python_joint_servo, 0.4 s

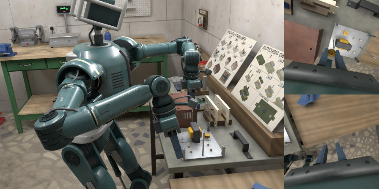R joints 81 74 -68 118 -104 93 21, 444 -354 1052, 33 -11 -94, 31 -93 21, 27. L joints 93 31 -87 108 -87 94 103, 412 87 1013, 1 2 -100, 44 -90 -1, 22. Torso joints 412. Base. Camera 576 -1027 1524, -31 87 -38, 95 32 -4
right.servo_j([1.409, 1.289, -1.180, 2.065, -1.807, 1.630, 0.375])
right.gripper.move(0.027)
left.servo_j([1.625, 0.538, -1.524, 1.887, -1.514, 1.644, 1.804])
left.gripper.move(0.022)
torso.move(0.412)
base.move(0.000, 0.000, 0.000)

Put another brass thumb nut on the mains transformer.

right.servo_j([1.410, 1.288, -1.180, 2.065, -1.807, 1.631, 0.376])
left.servo_j([1.575, 0.353, -1.573, 1.841, -1.579, 1.581, 2.492])
left.gripper.move(0.014)
